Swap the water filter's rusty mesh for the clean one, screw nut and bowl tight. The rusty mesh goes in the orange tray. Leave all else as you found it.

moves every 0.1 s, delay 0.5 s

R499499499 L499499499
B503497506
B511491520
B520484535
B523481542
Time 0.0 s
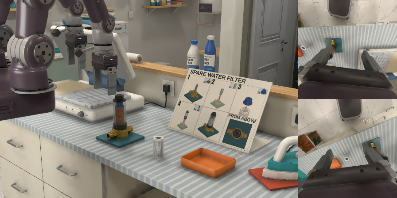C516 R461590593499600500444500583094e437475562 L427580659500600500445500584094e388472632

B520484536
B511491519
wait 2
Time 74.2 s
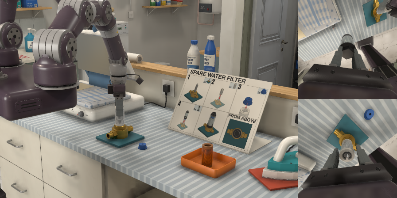C516 R468632657499600500514500401054e455523611 L416579689501600500522500403032e389477642

R505471493500492500500
R513483487499493500500
R522494479499492500500
R530500471500491500500
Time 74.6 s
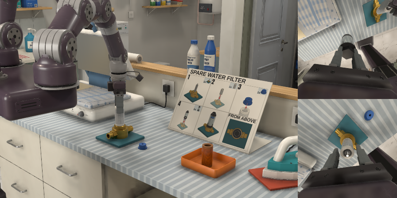C516 R468626657499600501518501402054e455520610 L416579689501600500522500403032e389477642

R536504467500489500500
R534512468500488500500
R529520472500488500500
R521532479499488499500
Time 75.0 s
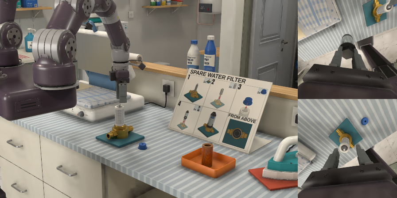C516 R472617653499600500529501404054e456511606 L415579688501600500522500403032e389477642

R515541486499488499500
R510547491500489499500
R507548493501489499500
R504542494501490499500
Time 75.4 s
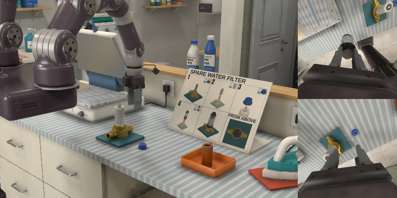C516 R486620641499600501545502411054e464509600 L416579688501600501522500403032e389477642

R503533495501493500500
R501518497501496500500
R500506499
hold
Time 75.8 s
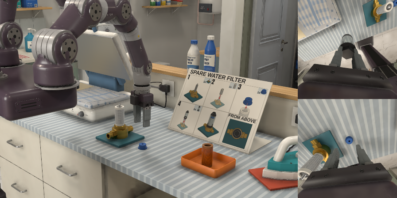C516 R492639635499600500560500420054e472521601 L416579689501600501522500403032e389477642

hold
R498508499500500499493
R496517498500500499488
R497518498
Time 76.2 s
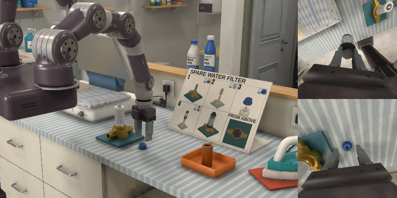C516 R494650634499600500567501426054e475533602 L416579688501600501522500403032e389477642

R498514498
R500509499
R500504499
hold
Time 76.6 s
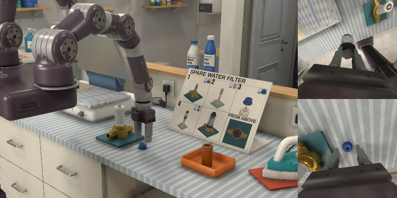C516 R493653633499600500567500426042e474535602 L416579688501600501522500403032e389477642

hold
R499499499500500500460
R499500499500500500460
R500500499500500500460
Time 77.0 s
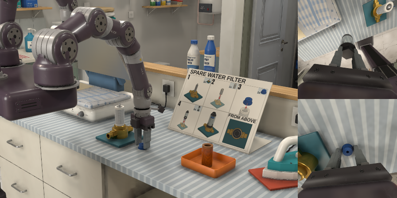C516 R493659633500600500567500426042e474541603 L416579688501600501522500403032e389477642

R500499499500500500490
R500499499500500500490
R500499499501500500490
hold
hold
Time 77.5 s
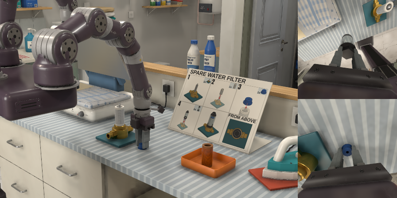C516 R493659633500600500567500426028e474541603 L416579688501600501522500403032e389477642

hold
hold
R499482499500498500500
R498464500500495500500
R496453502499494500500
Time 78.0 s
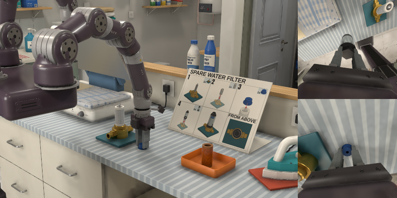C516 R493659634500600501567501426028e474541603 L416579688501600500522500403032e389477642

R494451503499493501500
R493450505499493501500
R493452505500493500500
R493463505500495500500
R493475504499496501500
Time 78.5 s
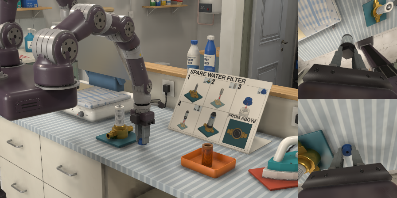C516 R493652634500600501569501428028e474534602 L416579689501600500522500403032e389477642

R494480504499497501500
R495481505500497500500e493492496 Le500499500
R491482508500496500500e487499492 Le500499501
R482483515500495500500
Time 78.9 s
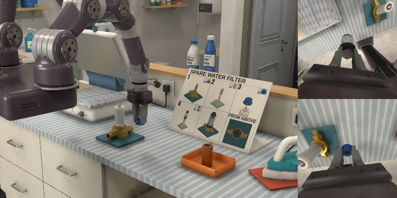C516 R490631636500600501576501435028e469517600 L416579688501600500522500403032e389477643

R474486522500494500500
R468493529500493500500
R467499531500493500500
R472501527501494501500
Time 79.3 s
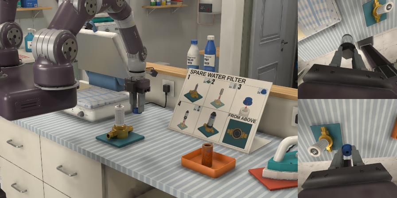C516 R487622639500600500580501439028e466511599 L416579688501600500522500403032e389477643

R480501519501496501500
R490500508
hold
R500499498501500500500
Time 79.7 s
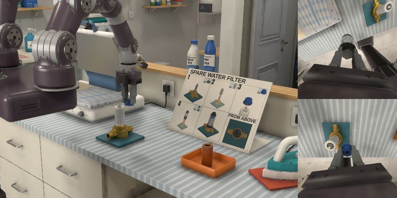C516 R477617648500600500585500447028e458512601 L416579688501600501522500403032e389476643

hold
hold
R499504498
R500508498
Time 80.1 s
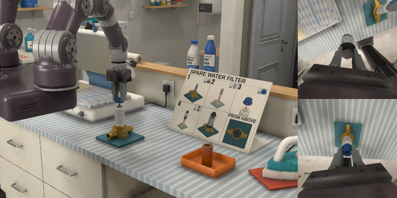C516 R468617657499600500588500452028e453515605 L416579689501600500522500403032e389476643

R500509498
R500508498
R500506498
hold
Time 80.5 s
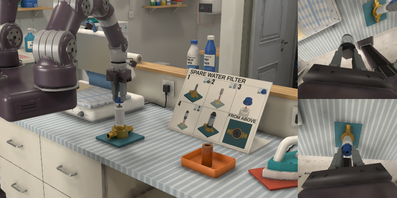C516 R468617657499600500588501452028e453515605 L416579688501600500522500403032e389476643

hold
R499501499500521500500
R499501499500543501500
R499501499501552501500
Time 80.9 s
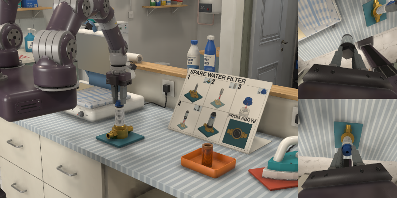C516 R468621657500600500588500452028e454518606 L416579688501600501522500403032e389476643

R499501499501553500500
R499501499501553501500
R499501499501553501500
R499501499501553500500
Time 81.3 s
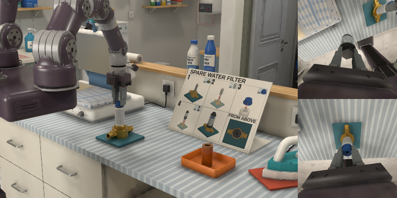C516 R468621657500600500576500435028e454518606 L416579688501600501522500403032e389476643

R499501499501553500500
R499501499501553501500
R499501499501553501500
R499501499501552500500
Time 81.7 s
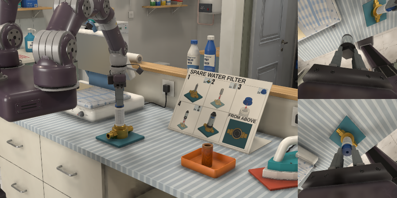C516 R468621657500600500508500400028e454518606 L416579688501600501522500403032e389476643

R499501499501552500500
R499501499501553500500
R499501499501553500500
R499501499501553500500
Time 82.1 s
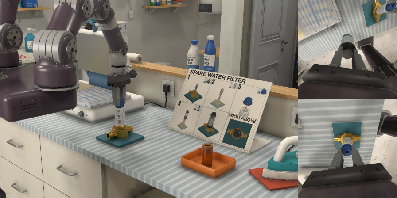C516 R468621657500600500428500431028e454518607 L416579688501600501522500403032e389476643

R499500499501553500500
R499500499501553500500
R499500499501553500500
R499500499501553500500
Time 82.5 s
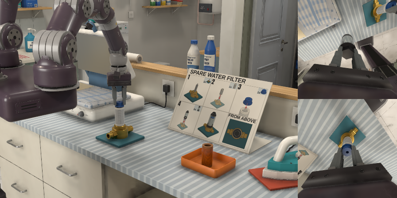C516 R468621657500600500400500502028e454518607 L416579688501600501522500403032e389476643

R499500499501553500500
R499500499501553500500
R499500499501553500500
R499500499501553500500
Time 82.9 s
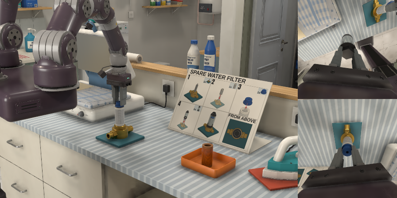C516 R468622657500600500430500572028e454518607 L416579688501600501522500403032e389476643

R499500499501553500500
R499500499501552500500
R499500499501552500500
R499500499501553500500
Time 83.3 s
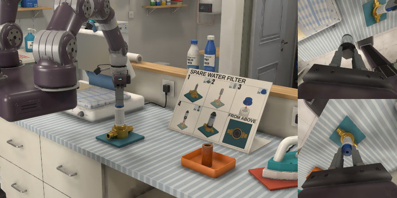C516 R468622657499600500492500600028e454518607 L416579688501600501522500403032e389476643

R499500499501553500500
R499500499501553500500
R499500499501550500500
R499500499501531500500
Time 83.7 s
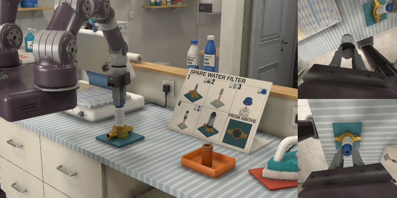C516 R468622657499600500564501577028e454518607 L416579688501600501522500403032e389476643

R499500499501511500500
hold
hold
R499500499500501500510
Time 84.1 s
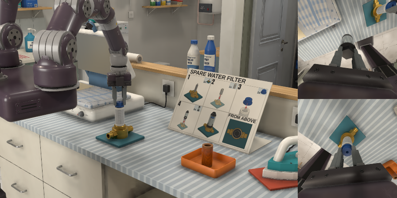C516 R468622657499600500600501509028e454518607 L416579688501600501522500403032e389476643

R499500499500501500509
R499499499501500500500
hold
R500499499501487500500
R501499499500465500500
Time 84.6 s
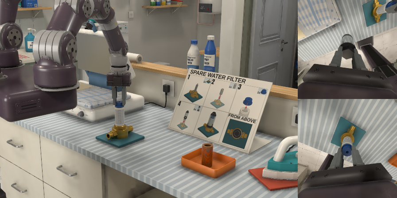C516 R468622657499600500600501491028e454517607 L416579688501600501522500403032e389476643

R500499498500450499500
R500499498500445500500
R500499499500444500500
R500499499500444500500
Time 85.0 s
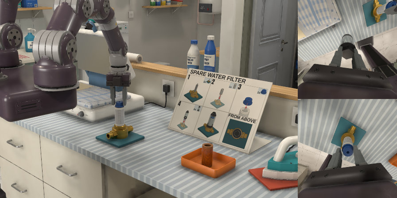C516 R468622657499600500600501491037e454517607 L416579689501600500522500403032e389476643

R500499498500445500500
R500499498500445500500
R500499498500444500500
R500499498500444500500
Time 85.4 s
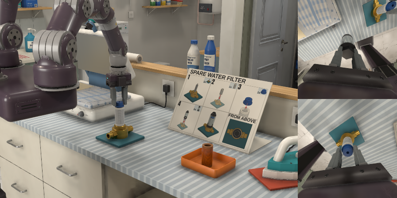C516 R468622657499600500585500553037e454517607 L416579689501600500522500403032e389476643

R500499499500444500500
R500499499500444500500
R499499498500445500500
R499499498500445500500
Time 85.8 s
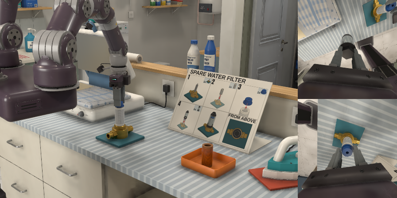C516 R468622657499600500518500598037e454517607 L416579688501600500522500403032e389476643

R500499498500444499500
R500500498500444499500
R500500498500444500500
R500499498500444500500
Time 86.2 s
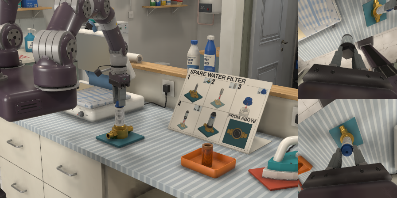C516 R468622657499600500438499579037e454518607 L416579688501600500522500403032e389476643

R500499499500445500500
R500499499500445500500
R500499498500444500500
R500499498500444499500
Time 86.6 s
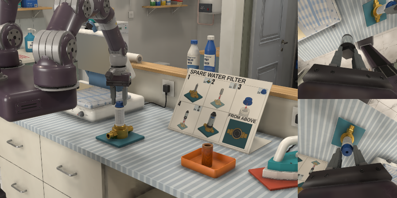C516 R468622657500600500400500496037e454517607 L416579688501600500522500403032e389476643

R500499499501454499500
R499499499501471500500
R500499498500485500500
R500499498
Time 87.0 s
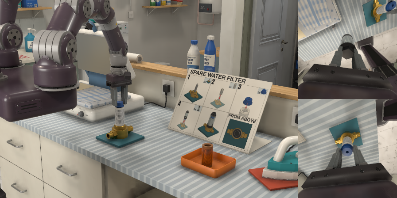C516 R468622657499600500428499431037e454518607 L416579688501600500522500403032e389476643

hold
R500499498500500500463
hold
R500499499
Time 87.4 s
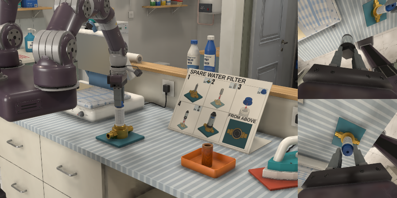C516 R468622657499600501486501401037e454517607 L416579688501600500522500403032e389476643

hold
R500499499500504500500
R500499499500522500500
R500499499501541500500
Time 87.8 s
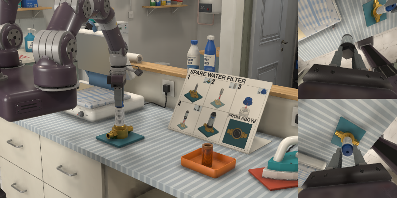C516 R468622657499600500491500400028e454517607 L416579689501600500522500403032e389476643

R500499499501550500500e500503498 Le500499500
R500499499500552500500
R500499499500553500500
R500499498501553500500
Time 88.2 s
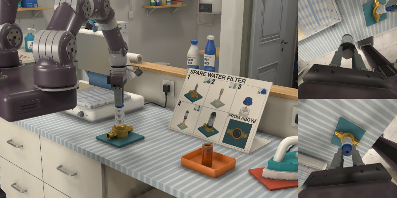C516 R468622657500600500485500401028e454517607 L416579688501600501522500403032e389476643

R499499498501552500500
R499499498501552500500
R499499498501552500500
R499499498501552500500
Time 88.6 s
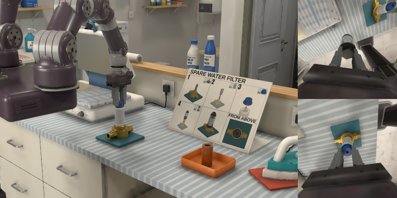C516 R468622657500600500416500446028e454518607 L416579689501600501522500403032e389476643

R499499498501552500500
R499499498501552501500
R499499498501553501500
R498499498501553500500
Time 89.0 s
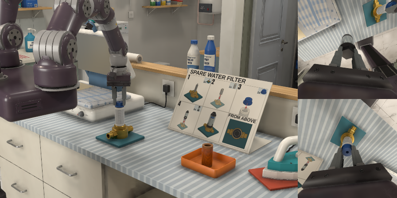C516 R468622657500600500402500521028e454518606 L416579689501600500522500403032e389476643

R498499499501552500500
R498499499501552501500
R498499499501552501500
R498499499501552501500
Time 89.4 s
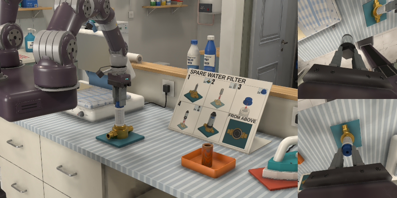C516 R468622657500600500438500578028e454518606 L416579689501600500522500403032e389476643

R498499499501552500500
R498499499501552500500
R498499500501552500500
R498499500501553500500
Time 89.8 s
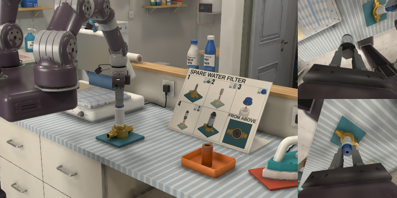C516 R469622657500600500512500599028e454518607 L416579688501600501522500403032e389476643

R499499500501553500500
R499499500501549500500
R499499500501530500500
R499499500501511500500
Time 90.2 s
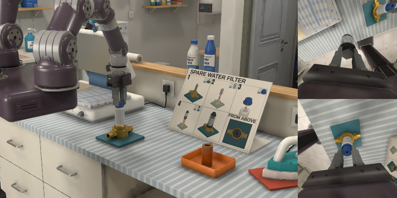C516 R468622657500600499578501562028e454518607 L416579688501600501522500403032e389476643

hold
hold
R499499500501499500510
R499499500501499500509
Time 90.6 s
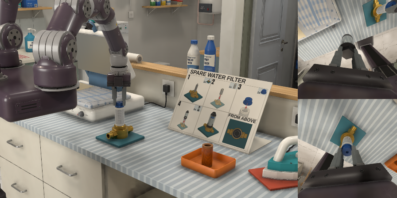C516 R468622656499600499600501494028e454518607 L416579688501600501522500403032e389476643

hold
hold
R500499498501496500500
R500499498500477500500
